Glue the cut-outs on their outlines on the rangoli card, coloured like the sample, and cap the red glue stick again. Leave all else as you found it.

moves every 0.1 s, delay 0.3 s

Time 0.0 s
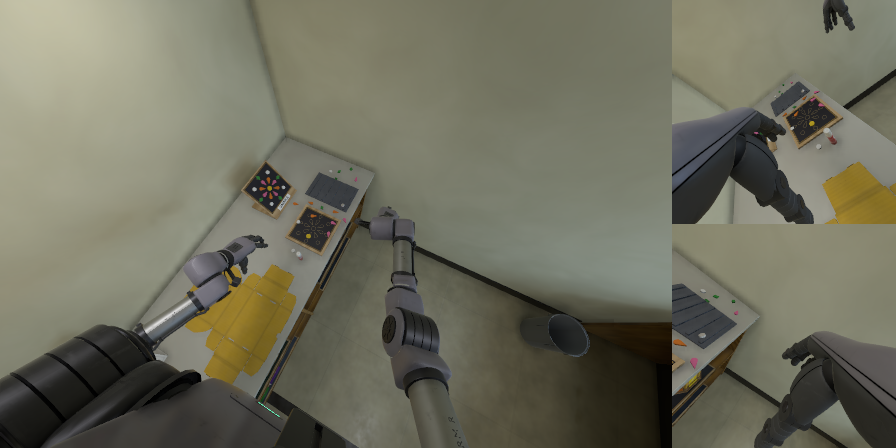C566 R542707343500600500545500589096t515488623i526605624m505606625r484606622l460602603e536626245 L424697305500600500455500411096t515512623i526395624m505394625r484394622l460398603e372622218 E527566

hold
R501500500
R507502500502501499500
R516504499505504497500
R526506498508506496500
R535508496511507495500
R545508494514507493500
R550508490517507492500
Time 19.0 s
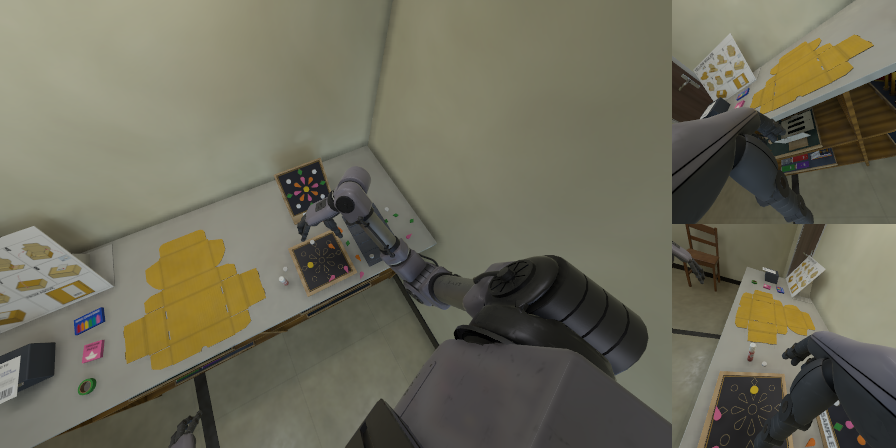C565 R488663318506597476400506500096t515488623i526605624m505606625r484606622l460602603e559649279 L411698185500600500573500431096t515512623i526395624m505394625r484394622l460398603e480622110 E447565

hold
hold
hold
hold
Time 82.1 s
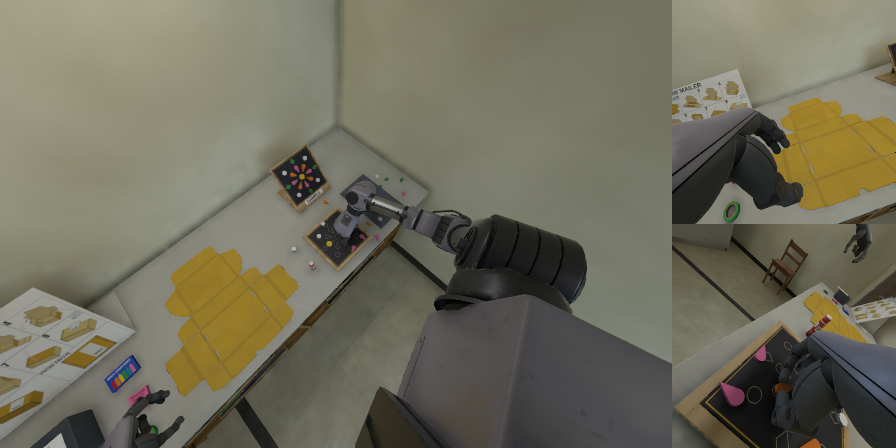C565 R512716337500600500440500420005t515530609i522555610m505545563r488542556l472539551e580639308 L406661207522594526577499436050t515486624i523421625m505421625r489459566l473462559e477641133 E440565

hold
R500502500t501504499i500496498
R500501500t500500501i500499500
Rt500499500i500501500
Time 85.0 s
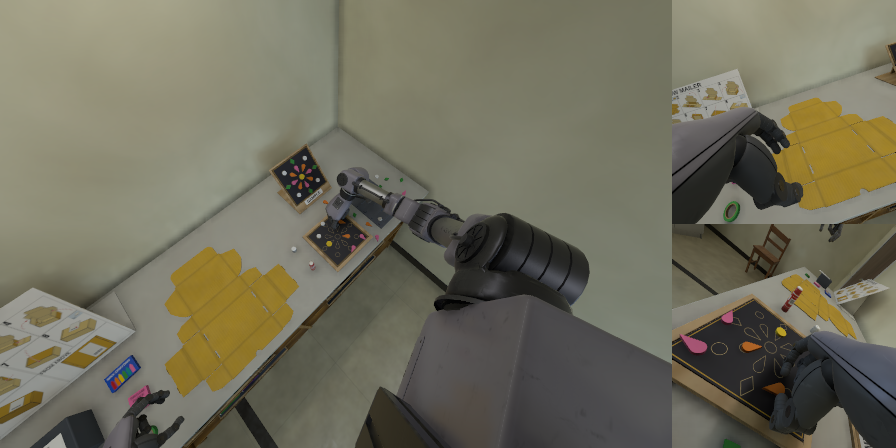C565 R504716354500600500430500428012t515526609i522563610m505543574r489540566l473537559e565638316 L406661207522594526577500436050t515486624i523421625m505421625r489459566l473462559e477641133 E440565

Rt500504500i499495500
Rt500504500i499495500
Rt500500499i500499499
Rt501502498i500497497r500500499
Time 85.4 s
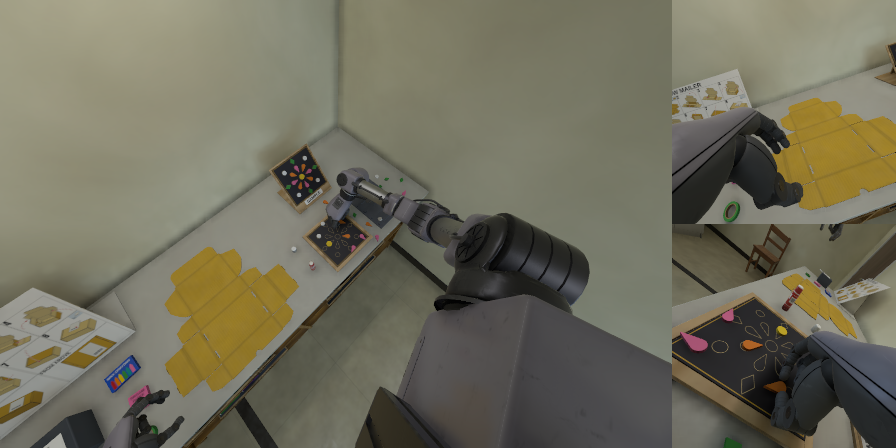C565 R504716354500600500430500428005t515530609i522557610m505543574r489540566l473537559e565638316 L406661207522594526577500436050t515486624i523421625m505421625r489459566l473462559e477641133 E440565

Rt501504498i500496497m500500497r500500497l500501498
R500499499l500500497
R498492497t501507498i500494498m500500497r500500497
R496484492i499493497m500500497r500500497l500500498
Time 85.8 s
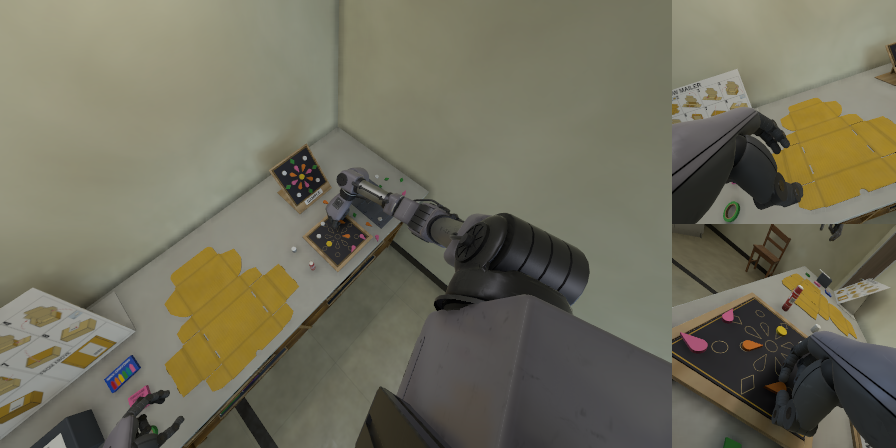C565 R504716354500600500430500428004t515530608i522555609m505543574r489540566l473537559e565638316 L406661207522594526577500436050t515486624i523421625m505421625r489459566l473462559e477641133 E440565

R489481480500498500500t501508497i499492496m500500497l500500498
R481480467500496500500m500500497r500500497l500500498
R475480457500495500500
R474481454500495500500m500500497r500501497l500501498
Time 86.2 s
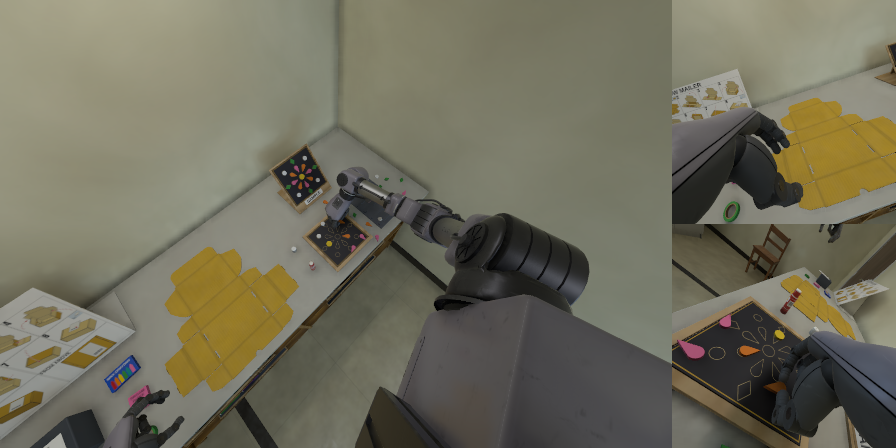C565 R503712352500600500430500428004t515530609i522555610m505543570r489540561l473538556e569638315 L406661207522594526577500436050t515486624i523421625m505421625r489459566l473462559e477641133 E440565

R474483454500494500500
R473485453499494500500
R472487452499494500500t502509497m500501498r500501498l500501498
R472489452500494500500
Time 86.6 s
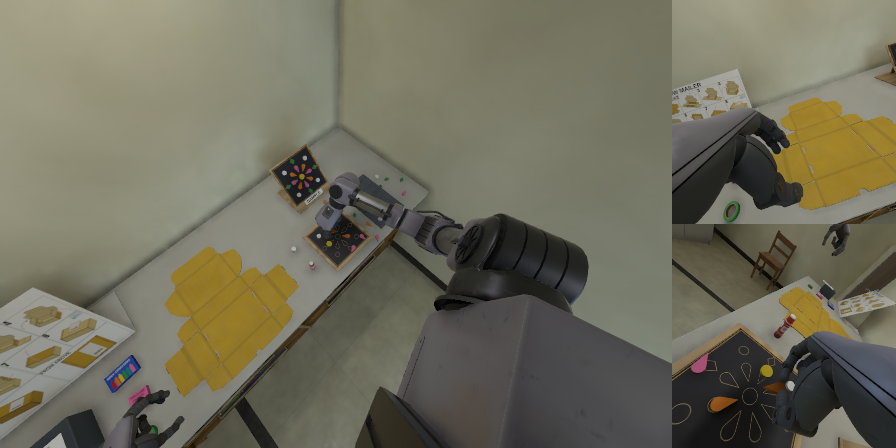C565 R493703334500600501436501423004t515530609i522555610m505543566r488541558l473538554e567644304 L406661207522594526577499436050t515486624i523421625m505421625r489459566l473462559e477641133 E440565

R475493457500495500500
R479496462499496500500m500501498r500501499l500501499
R487503476499497500500
R494508489
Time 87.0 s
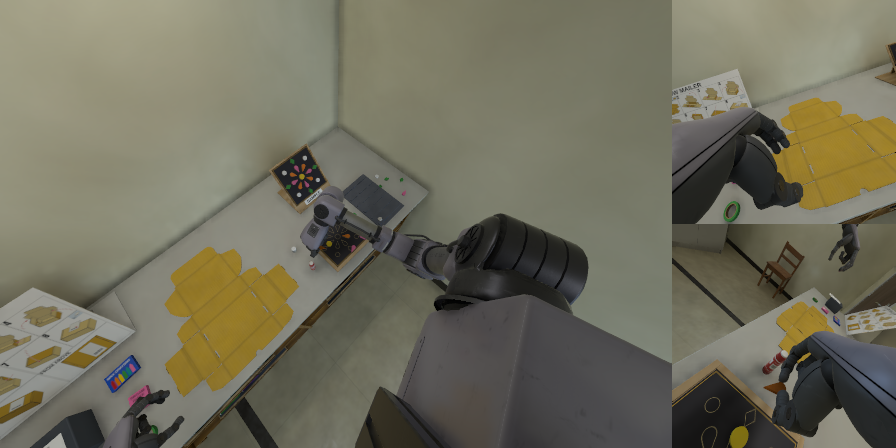C565 R481698314500600501443501418004t515531609i522555610m505544564r488542556l472539551e556651287 L406661207522594526577499436050t515486624i523421625m505421625r489459566l473462559e477641133 E440565

R498508497
R499504499
hold
hold
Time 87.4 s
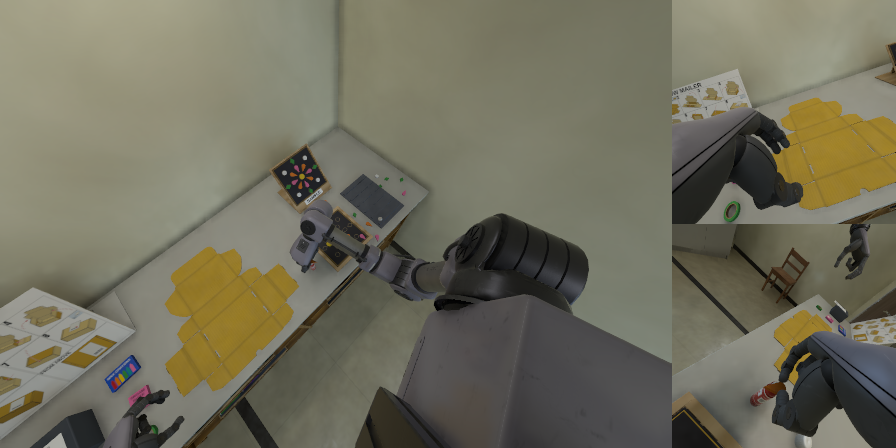C565 R476700305500600500446500416005t515531609i522555610m505545562r488543555l472540551e551652280 L406661207522594526577500436050t515486624i523421625m505421625r489459566l473462559e477641133 E440565

R501500500
R501497501
R503494506500499500500
R506492514
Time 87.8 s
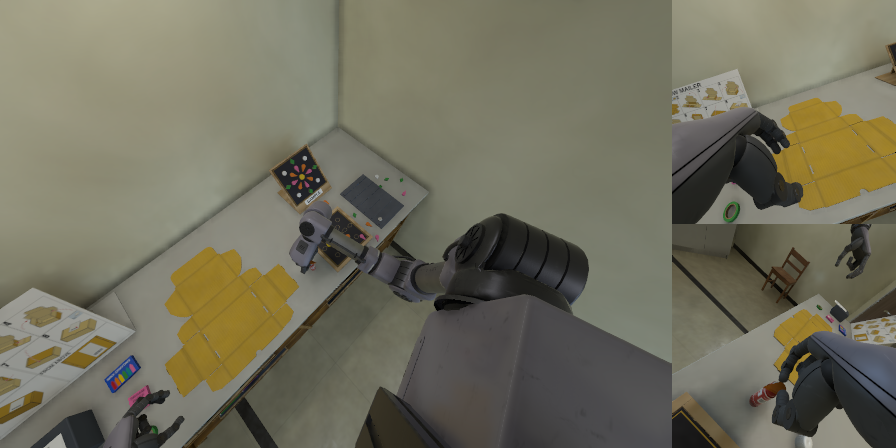C565 R476700304500600500446500416005t515531609i522555610m505545562r488543555l472540551e551652279 L406661207522594526577500436050t515486624i523421625m505421625r489459566l473462559e477641133 E440565

R511498527500497500500
R516507537500496500500
R519516544500496500500
R519522545500496500500
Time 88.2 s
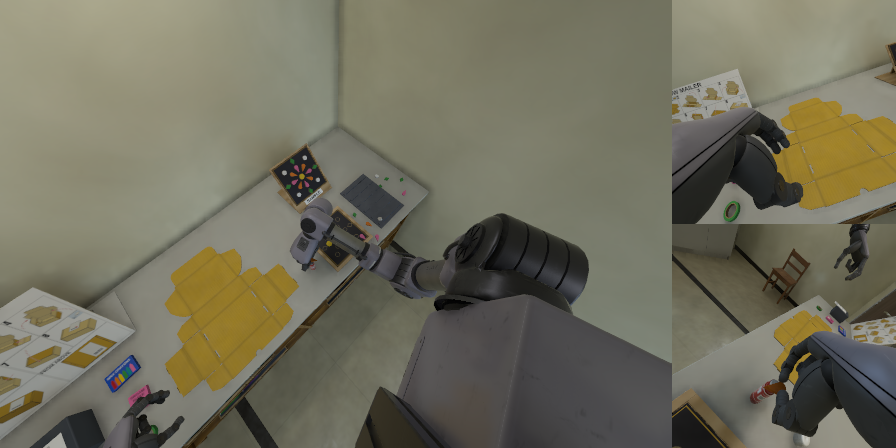C565 R478697308500600500447500415005t515531609i522555610m505545562r488543555l472540551e553651286 L406661207522594526577500436050t515486624i523421625m505421625r489459566l473462559e477641133 E440565

R517524542500496500500
R515523537500496500500
R511518526501497500500
R507513516501498500500
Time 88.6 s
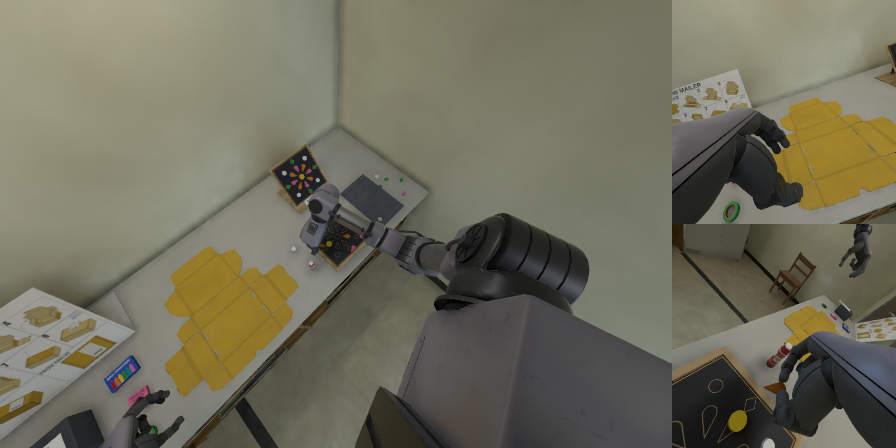C565 R485705327500600500452500412005t515531609i522555610m505545562r488543555l472540551e555646301 L406661207522594526577500436050t515486624i523421625m505421625r489459566l473462559e477641133 E440565

R504507508
hold
R500500501
hold
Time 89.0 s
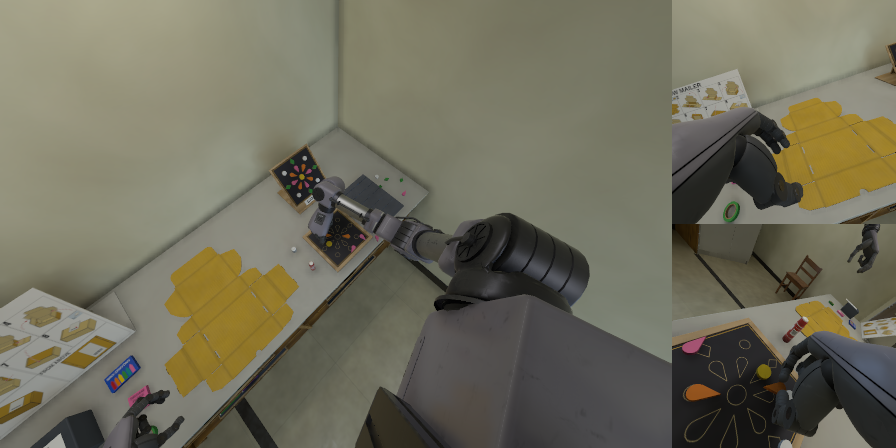C565 R489712337500600500456500410005t515531609i522555610m505545562r488543555l472540551e552644306 L406661207522594526577500436050t515486624i523421625m505421625r489459566l473462559e477641133 E440565

hold
hold
R500505499500499500500
R500509498500498500500
R500510498
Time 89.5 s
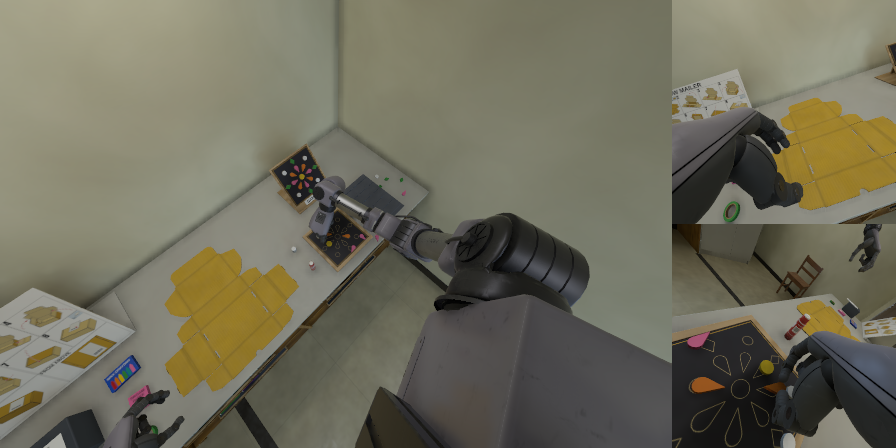C565 R489712337500600500456500410005t515531609i522555610m505545562r488543555l472540551e552644306 L406661207522594526577500436050t515486624i523421625m505421625r489459566l473462559e477641133 E440565

R500508499
R500507500
R500505500
R500504500
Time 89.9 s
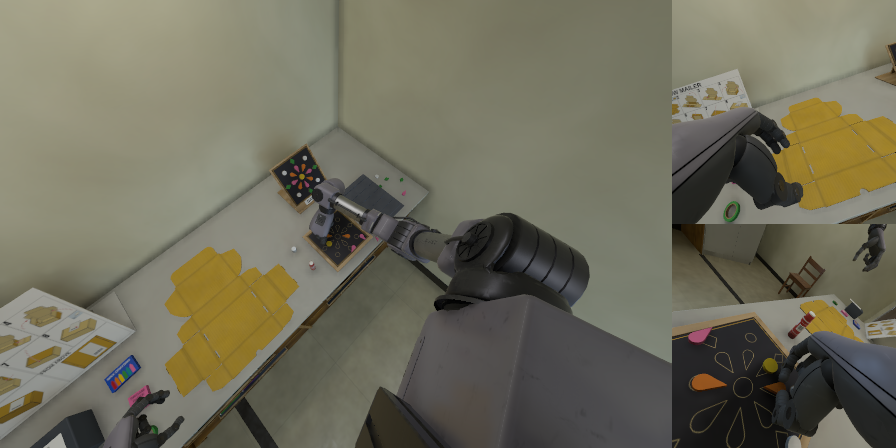C565 R490716336500600500458500409005t515531609i522555610m505545562r488543555l472540551e550644306 L406661207522594526577500436050t515486624i523421625m505421625r489459566l473462559e477641133 E440565

hold
hold
hold
R501502499t501504498i500496498
